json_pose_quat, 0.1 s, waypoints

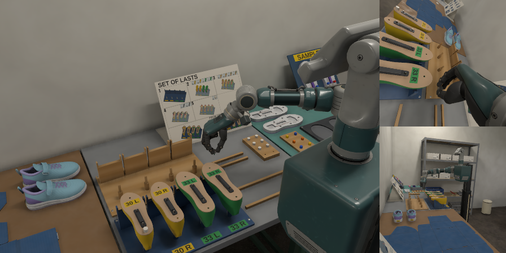R 563 -73 151, 0 0 -100, 53 85 0, 5, tips 16 36 124, 24 55 125, 7 57 125, -10 43 56, -22 41 51. Base. Camera -223 546 880, 71 -46 -53, -56 -83 -3
{"arm": {"position": [0.563, -0.073, 0.151], "rotation": [0.001, 0.278, 0.961, 0.000], "gripper": 0.005, "thumb": [0.016, 0.036, 0.124], "index": [0.024, 0.055, 0.125], "middle": [0.007, 0.057, 0.125], "ring": [-0.010, 0.043, 0.056], "little": [-0.022, 0.041, 0.051]}, "base": [0.000, 0.000, 0.000]}

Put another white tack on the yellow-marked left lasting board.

{"arm": {"position": [0.561, 0.003, 0.160], "rotation": [0.002, 0.287, 0.958, 0.003], "gripper": 0.000, "thumb": [0.017, 0.047, 0.121], "index": [0.023, 0.050, 0.123], "middle": [0.006, 0.050, 0.122], "ring": [-0.011, 0.042, 0.056], "little": [-0.021, 0.041, 0.052]}, "base": [0.000, 0.000, -0.001]}
